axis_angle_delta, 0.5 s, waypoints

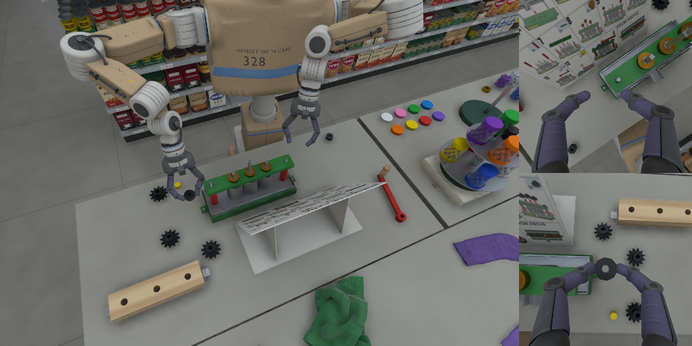R 448 -336 185, 46 8 -88, 19 -98 0, 28, tips 0 -22 146, 0 22 146. L 343 40 237, 35 -15 -92, -37 -93 0, 45, tips 0 31 146, 0 -31 147. Base. Camera 885 -230 944, -52 14 -84, 20 98 3

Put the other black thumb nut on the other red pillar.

right position: -4.2 6.8 1.8; rotation: 0.08 -0.21 0.98 4.3; gripper: 1.3; thumb: 0.0 1.2 -0.4; index: 0.0 -1.7 -0.6
left position: -1.1 6.9 -2.8; rotation: 0.02 0.07 1.00 22.2; gripper: 4.6; thumb: 0.0 0.0 0.0; index: 0.0 0.0 -0.1
base: 0.0 0.0 0.0
